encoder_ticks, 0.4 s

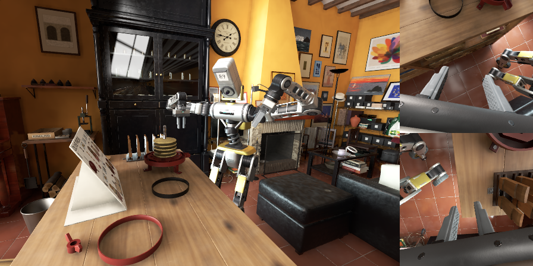R joints 101 69 -79 132 -72 103 -4, 305 -246 210, 0 0 -100, 94 -35 0, 28. L joints 144 76 -120 100 -56 89 -39, 405 332 305, 20 -43 -88, -91 -42 0, 62. Torso joints 414. Base. Camera 1214 674 425, -76 -62 -20, -64 77 2
3201,2830,1152,3551,1228,3223,2003,28,3690,2913,679,3181,1415,3060,1608,62,414,0,0,2048

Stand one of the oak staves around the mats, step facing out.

3202,2832,1154,3554,1230,3223,2006,28,3693,2917,680,3185,1414,3062,1610,62,414,77,-6,1944
